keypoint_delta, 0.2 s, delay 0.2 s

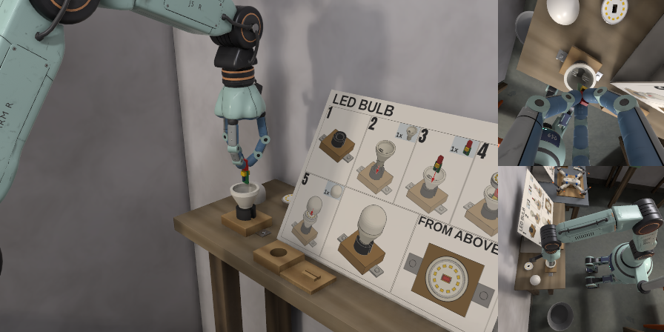R -30 378 988, 0 100 0, 63 0 -77, 3, tips 0 -8 145, 10 6 146, -8 5 146. Camera 520, -2 37 93, 100 5 0

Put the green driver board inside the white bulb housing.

R497507506502500498496500505t500506496i489494494m510495494
